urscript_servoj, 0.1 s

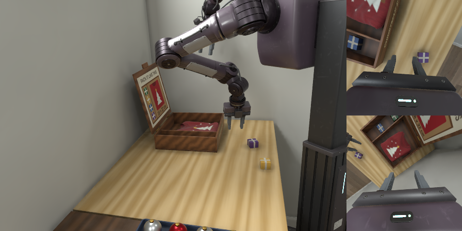R joints 117 2 -112 69 -69 29 -126, 574 42 421, 12 13 -98, 95 26 15, 56. L joints 65 39 -115 122 -48 -49 128, 295 84 108, 25 -13 -96, -49 -87 0, 45. Torso joints 850. Base. Camera -635 876 604, 84 -43 -33, -48 -88 -8
servoj([2.0388, 0.0344, -1.9571, 1.2001, -1.2129, 0.5033, -2.1994]) # right
rq_move(125) # right
servoj([1.1321, 0.6869, -2.0026, 2.1353, -0.8350, -0.8614, 2.2373]) # left
rq_move(151) # left
set_torso([0.850])
set_base([0.000, 0.000, 0.0000])

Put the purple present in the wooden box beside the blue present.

servoj([2.0385, 0.0342, -1.9568, 1.2008, -1.2125, 0.5024, -2.1987]) # right
servoj([1.0385, 0.5476, -1.9608, 2.0956, -0.9505, -0.9597, 2.4308]) # left
